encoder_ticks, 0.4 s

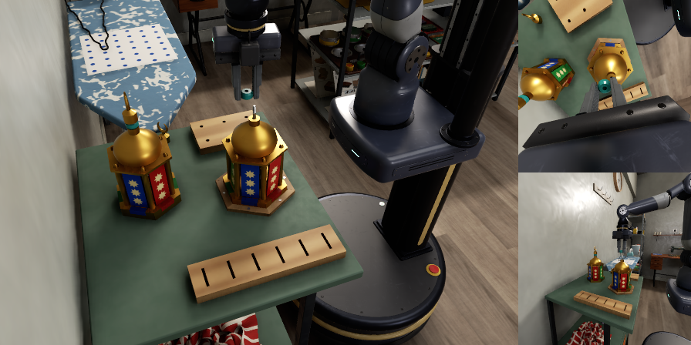R joints -14 18 84 0 77 -65, 456 100 245, 1 0 -100, -98 18 -1, 23. Torso joints 480. Base. Camera 671 752 683, -25 -68 -68, -94 34 0
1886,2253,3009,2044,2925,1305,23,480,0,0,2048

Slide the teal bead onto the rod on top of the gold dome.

1860,2246,3030,2045,2913,1328,0,480,0,0,2048
